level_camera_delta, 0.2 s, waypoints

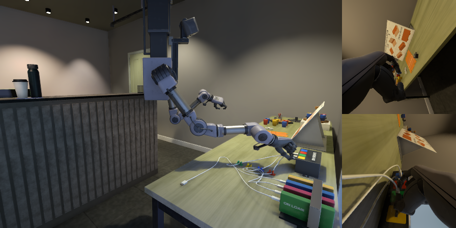R 638 377 852, 57 69 -45, 73 -17 66, 3, tips 15 33 108, 22 58 109, 5 45 62, -12 43 56, -28 40 50. L 452 209 1524, 49 73 48, -81 18 55, 15, tips 15 -26 108, 23 -67 109, 5 -44 74, -11 -40 66, -27 -38 60. Base. Camera 1239, 0 16 99, 100 0 0

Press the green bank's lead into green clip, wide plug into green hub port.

R502499499499500501497t504521489i499481487m500499500r500500500l500500500 L500500500t500500499i500500500m500500500r500500500l500500500 B500500500
